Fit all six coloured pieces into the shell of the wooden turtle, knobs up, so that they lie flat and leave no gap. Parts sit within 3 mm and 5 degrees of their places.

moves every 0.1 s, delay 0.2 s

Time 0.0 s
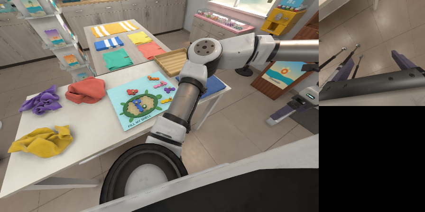C552 R619580304500600500597500525110e534538327

hold
R496500502
R490500504501499500500
R478501509502497501500
R465501515503495501500
R455501520504494501500
R451501521504494502500
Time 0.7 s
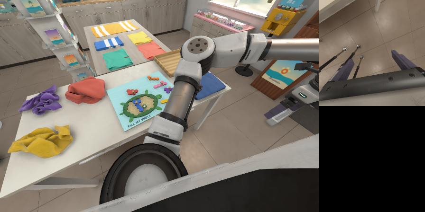C552 R613580307499600502596500528110e529537329

R451501520504494502500
R451501520504494502500
R451502521504494502500
R451502521504493503500
R451501520504493503500
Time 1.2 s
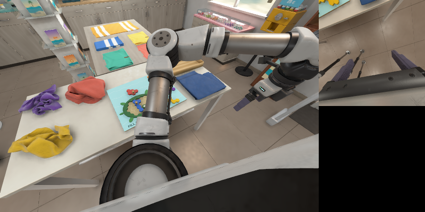C552 R588581318496600509592500538110e505534335

R451501520504494502500
R450501521504494502500
R450501521504494503500
R451501520504493503500
R451502520504493503500
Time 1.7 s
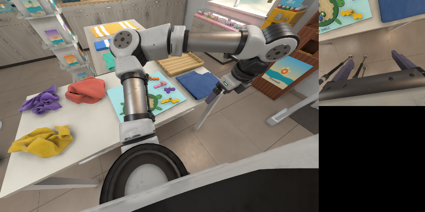C552 R562581329492598516587499549110e480534333

R451501520503494503500
R451501520503494503500
R450501520504494503500
R450501520504494504500
R453501519503494503500
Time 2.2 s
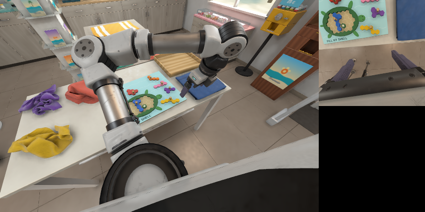C552 R536582340485597521581500559110e457535326

R458501518503494503500
R467501514503495503500
R478500509
R489500504501499501500
R496500501
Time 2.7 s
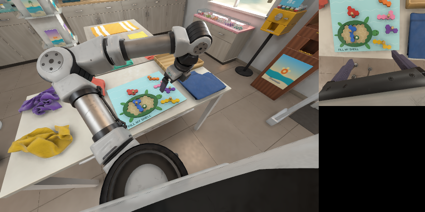C552 R514583349478594525575500566110e440538316

hold
hold
R495505501499496499460
R487511503498491498460
R475522505497482496460e485500484
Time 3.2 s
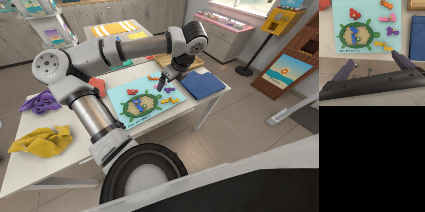C552 R512583350478594525574500567110e438538314

R465531506496475494500e479503478
R458535506496471493460
R457537507496470492460
R457537508497469491460
R458537509498469491470
